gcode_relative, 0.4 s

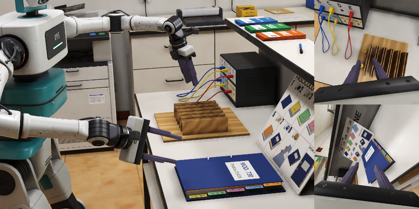R 577 -296 157, 72 54 -42, -21 -41 -89, 60. L 579 384 165, 26 17 -95, 60 -80 2, 45. Base. Camera 745 -1694 786, -14 93 -33, 99 14 -4

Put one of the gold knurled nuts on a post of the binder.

T1 G91 G1 X-32.1 Y14.7 Z20.7 A-4.2 B4.1 C-4.1 S60.5
T2 G91 G1 X-4.7 Y2.1 Z-7.9 A-1.7 B0.8 C7.2 S45.0
